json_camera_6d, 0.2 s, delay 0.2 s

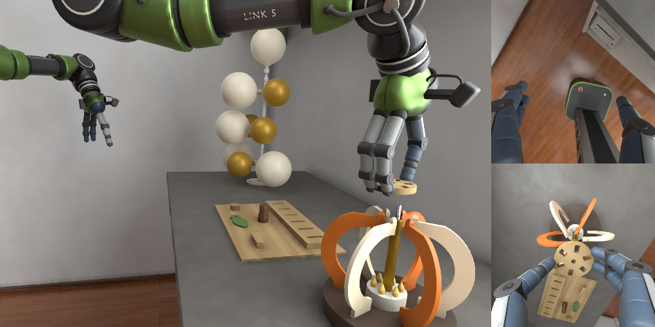R 204 20 452, -2 98 21, -79 11 -60, 53, tips 0 -35 145, 12 34 146, -12 35 147. L -476 -78 1068, 4 97 25, 73 14 -67, 126, tips 0 75 145, 12 -74 147, -12 -74 147. Camera 1098, 5 -98 -19
{"right": {"position": [0.204, 0.020, 0.452], "rotation": [0.613, 0.175, -0.770, -0.790, 0.111, -0.604], "gripper": 0.053, "thumb": [0.000, -0.035, 0.145], "index": [0.012, 0.034, 0.146], "middle": [-0.012, 0.035, 0.147]}, "left": {"position": [-0.476, -0.078, 1.068], "rotation": [0.682, -0.207, 0.701, 0.730, 0.145, -0.668], "gripper": 0.126, "thumb": [0.000, 0.075, 0.145], "index": [0.012, -0.074, 0.147], "middle": [-0.012, -0.074, 0.147]}}

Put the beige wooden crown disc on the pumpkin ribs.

{"right": {"position": [0.211, 0.036, 0.442], "rotation": [0.603, 0.187, -0.775, -0.796, 0.085, -0.599], "gripper": 0.038, "thumb": [0.000, -0.030, 0.145], "index": [0.012, 0.030, 0.146], "middle": [-0.012, 0.030, 0.146]}, "left": {"position": [-0.477, -0.078, 1.068], "rotation": [0.683, -0.206, 0.701, 0.730, 0.144, -0.669], "gripper": 0.126, "thumb": [0.000, 0.075, 0.145], "index": [0.012, -0.074, 0.147], "middle": [-0.012, -0.074, 0.147]}}
